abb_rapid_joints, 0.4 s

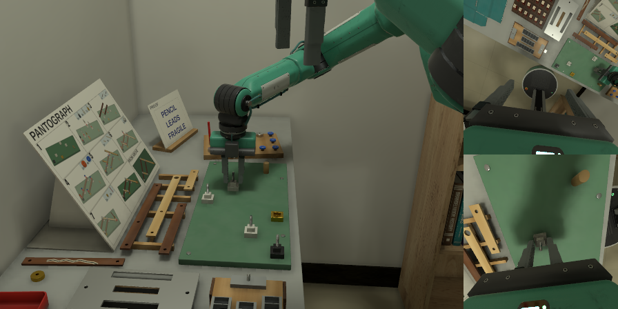R joints 28 56 -48 107 -123 86 -33, 490 -353 827, 0 -1 -100, -95 30 0, 27. L joints 91 26 -65 108 100 -114 85, 493 73 1237, 0 0 -100, 0 -100 0, 110. Torso joints 718. Base. Camera 723 698 1361, -20 -90 -40, -98 21 0
T_ROB_R: MoveAbsJ [28.1,55.9,-48.0,106.9,-123.2,86.1,-32.5], vmax, fine, tool0;
T_ROB_R: g_MoveTo 26.9;
T_ROB_L: MoveAbsJ [91.3,25.8,-65.0,108.2,99.6,-113.9,84.7], vmax, fine, tool0;
T_ROB_L: g_MoveTo 110.0;
Set_torso [717.7];
Set_base [0.0,0.0,0.0];

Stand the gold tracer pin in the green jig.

T_ROB_R: MoveAbsJ [28.6,64.5,-44.1,109.3,-115.7,86.1,-38.1], vmax, fine, tool0;
Set_base [0.1,0.0,0.0];
